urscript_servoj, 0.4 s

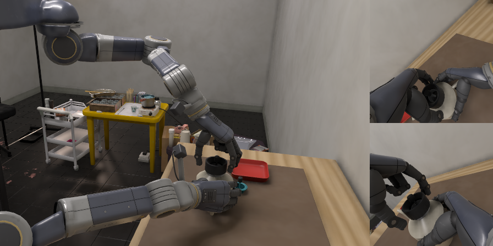R joints 28 41 -81 72 80 -15 32, 555 95 924, -5 91 -42, 100 6 1, 94, tips 14 -7 124, 21 103 125, 4 101 126, -13 98 122, -28 99 105. L joints 35 84 -97 96 51 -65 63, 552 101 984, 0 0 -100, -99 12 1, 68, tips 15 -5 124, 23 -88 125, 7 -88 125, -10 -40 66, -22 -39 60. Torso joints 629. Base. Camera 579 -669 1388, -14 92 -36, 99 16 5
servoj([0.4955, 0.7185, -1.4154, 1.2634, 1.4025, -0.2692, 0.5635]) # right
rq_move(6) # right
set_thumb([0.014, -0.007, 0.124]) # right
set_index([0.021, 0.103, 0.125]) # right
set_middle([0.004, 0.101, 0.126]) # right
set_ring([-0.013, 0.098, 0.122]) # right
set_little([-0.028, 0.099, 0.105]) # right
servoj([0.6176, 1.4696, -1.6857, 1.6708, 0.8875, -1.1265, 1.1062]) # left
rq_move(74) # left
set_thumb([0.015, -0.005, 0.124]) # left
set_index([0.023, -0.088, 0.125]) # left
set_middle([0.007, -0.088, 0.125]) # left
set_ring([-0.010, -0.040, 0.066]) # left
set_little([-0.022, -0.039, 0.060]) # left
set_torso([0.629])
set_base([0.000, 0.000, 0.0000])

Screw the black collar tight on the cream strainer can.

servoj([0.4899, 0.7201, -1.4158, 1.2596, 1.4078, -0.2726, 0.5624]) # right
rq_move(45) # right
set_thumb([0.016, 0.036, 0.125]) # right
set_index([0.020, 0.079, 0.129]) # right
set_middle([0.004, 0.089, 0.127]) # right
set_ring([-0.013, 0.091, 0.123]) # right
set_little([-0.028, 0.100, 0.105]) # right
servoj([0.3085, 1.4302, -1.6172, 1.4629, 0.8253, -1.7166, 1.8804]) # left
set_little([-0.021, -0.039, 0.059]) # left
set_base([0.000, 0.000, 0.0001])
